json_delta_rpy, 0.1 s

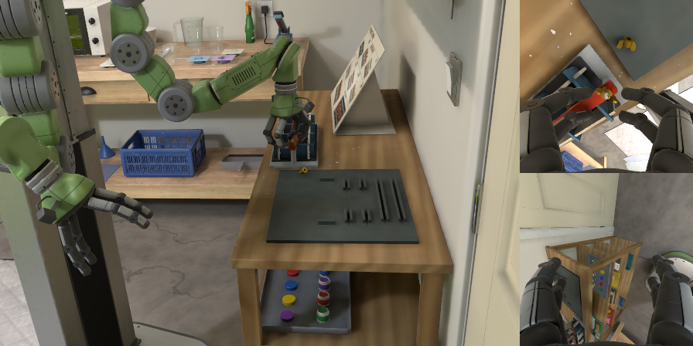R 335 -313 129, 56 22 -80, -73 -32 -60, 126, tips 18 -74 147, 18 74 147, -18 74 147, -18 -74 147. L 417 348 62, 0 0 -100, -37 -93 0, 36, tips 19 26 131, 18 -26 131, -18 -26 130, -18 26 131. Base. Camera 937 -977 640, -38 82 -42, 92 39 -6

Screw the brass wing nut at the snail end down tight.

{"left": {"position": {"x": 0.2, "y": -0.4, "z": 0.1}, "rotation": {"roll": 0.0, "pitch": 0.0, "yaw": 0.6}, "grip": 0.21, "thumb": {"thumb_x": 0.0, "thumb_y": -3.0, "thumb_z": 0.0}, "index": {"index_x": 0.0, "index_y": 2.4, "index_z": 0.0}, "middle": {"middle_x": 0.0, "middle_y": 2.5, "middle_z": 0.0}, "ring": {"ring_x": 0.0, "ring_y": -2.6, "ring_z": 0.0}}}
